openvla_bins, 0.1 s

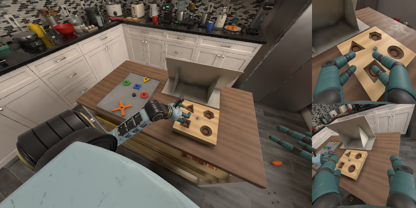R 432 105 327, -12 -38 92, 96 20 21, 112, tips 19 -66 131, 19 66 131, -19 66 131, -19 -66 131. L 152 45 569, 72 8 69, 45 69 -56, 36, tips 19 26 131, 19 -26 131, -19 -26 131, -19 26 131. Base. Head 35 51. Camera 1433, 0 -63 -78

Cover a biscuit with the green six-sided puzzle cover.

128 128 128 128 128 128 255 128 128 128 128 128 128 128 128 128 128 128 128 115 116 137 129 124 121 81 128 128 128 128 128 128 128 128 128 128 128 128 128 128 128 128 128
